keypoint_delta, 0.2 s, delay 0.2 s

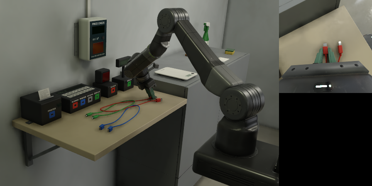R 98 600 1672, 39 88 27, 56 0 -83, 16. Camera 616, 2 33 94, 100 -5 0

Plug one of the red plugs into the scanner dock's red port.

R501476495495501500488501520
